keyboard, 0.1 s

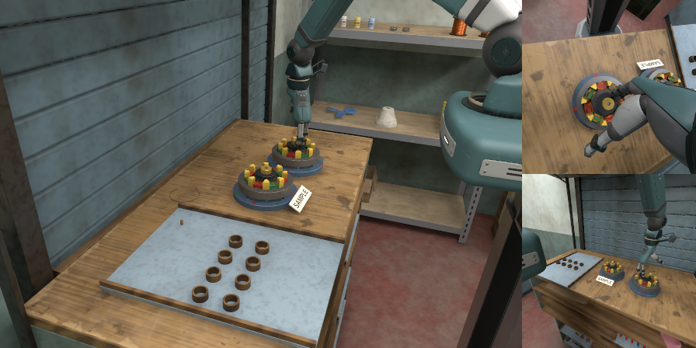R 121 451 1199, -14 80 59, 18 60 -78, 96, tips 15 -13 123, 22 106 124, 4 106 125. Base. Camera 571, 1 46 89, 100 -3 0

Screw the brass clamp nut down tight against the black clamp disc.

> r1 w2
